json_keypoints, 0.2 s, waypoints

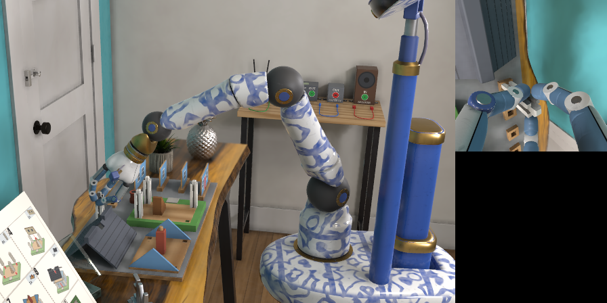R 655 47 90, 61 0 -79, 63 -61 48, 23, tips 0 -10 147, 8 4 147, -34 20 146. Base. Camera 316 1500 753, 1 -94 -34, -100 -2 3
{"arm": {"points": [582.1, 47.7, 185.1, 641.9, 60.6, 79.6, 668.8, 34.2, 100.5], "thumb": [0.0, -9.8, 146.8], "index": [8.3, 4.3, 146.6], "middle": [-34.1, 19.7, 146.4]}, "base": [0.0, 0.0, 0.000]}

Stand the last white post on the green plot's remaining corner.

{"arm": {"points": [581.2, 44.3, 178.7, 641.1, 57.3, 73.3, 668.2, 30.7, 94.3], "thumb": [0.0, -10.4, 147.5], "index": [8.9, 4.7, 146.8], "middle": [-34.4, 19.8, 146.4]}, "base": [-0.1, 0.1, 0.000]}
